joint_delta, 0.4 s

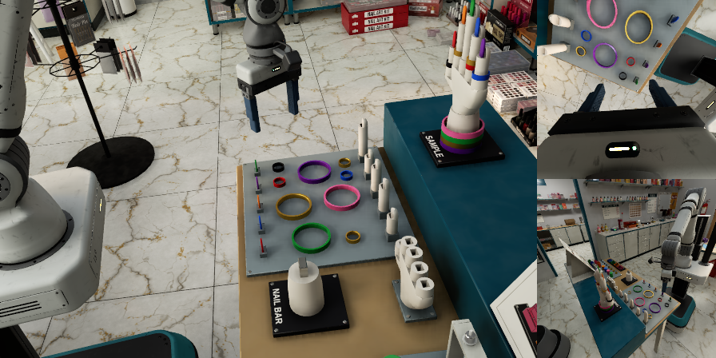R joints -8 21 105 0 54 74, 556 66 151, -1 0 -100, -92 -40 0, 80. Torso joints 421. Camera 430 -781 649, 9 79 -60, 97 -20 -12

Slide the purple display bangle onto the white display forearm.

R513619441496434733500
